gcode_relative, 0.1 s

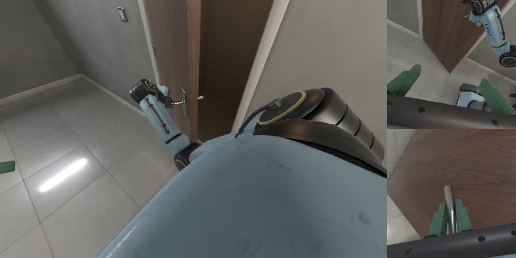R 492 -422 981, 11 -69 -72, 26 -68 69, 16. L 489 84 1141, 7 -75 -66, -97 -19 11, 110. Camera 70 -62 1383, 42 -54 -74, -79 -61 0

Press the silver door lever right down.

T1 G91 G1 X-2.4 Y0.1 Z-2.2 A1.0 B2.0 C0.1 S0.4
